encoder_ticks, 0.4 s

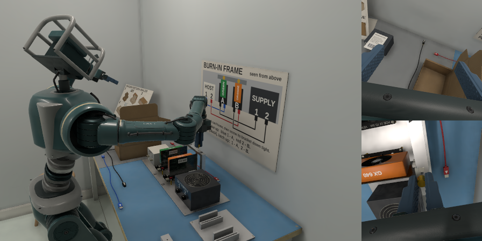R joints 85 26 -79 71 -97 97 -41, 564 -161 175, -1 -1 -100, 99 -11 -1, 12. L joints 4 72 53 136 -101 95 33, 365 394 429, 86 2 -51, 3 -100 1, 110. Torso joints 421. Base. Camera -177 -1036 669, 56 77 -31, 81 -59 0
3011,2348,1149,2852,939,3154,1587,12,2088,2870,2649,3600,899,3130,2423,110,421,0,0,2048

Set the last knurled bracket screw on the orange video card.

3005,2350,1146,2851,936,3148,1584,0,2088,2871,2649,3600,899,3129,2424,110,421,0,0,2048
